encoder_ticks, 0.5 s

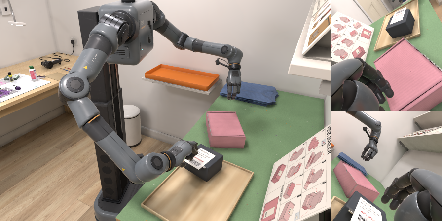R joints -19 62 -18 75 -21 66 52, 389 -389 133, 33 51 -79, 42 67 61, 43, tips 17 17 123, 26 76 124, 6 76 125, -13 41 67. L joints 29 45 -36 98 79 -67 -46, 547 138 163, 0 0 -100, -16 99 0, 24, tips 16 -26 124, 25 -67 124, 6 -68 125, -13 -40 66. Torso joints 806. Base. Camera 461 -1123 741, -18 86 -49, 98 21 1
1828,2751,1846,2896,1809,2799,2635,43,17,17,123,26,76,124,6,76,125,-13,41,67,2382,2556,1633,3158,2942,1288,1529,24,16,-26,124,25,-67,124,6,-68,125,-13,-40,66,806,0,0,2048

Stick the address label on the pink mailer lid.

1954,2606,1768,2689,1850,2947,2540,43,17,17,123,26,76,124,6,76,125,-13,41,67,2381,2557,1633,3161,2940,1288,1531,25,16,-26,124,25,-67,124,6,-68,125,-13,-40,67,806,0,0,2048
